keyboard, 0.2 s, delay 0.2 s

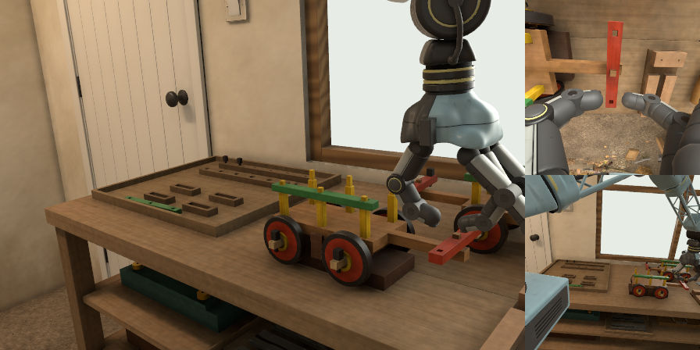R 230 246 600, 4 100 -1, 72 -3 -69, 24, tips 0 -25 158, 30 124 157, 0 22 160, -30 124 157. Camera 1181, -2 26 97, 100 6 0

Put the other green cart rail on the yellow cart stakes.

> a37 r18 w34 x2
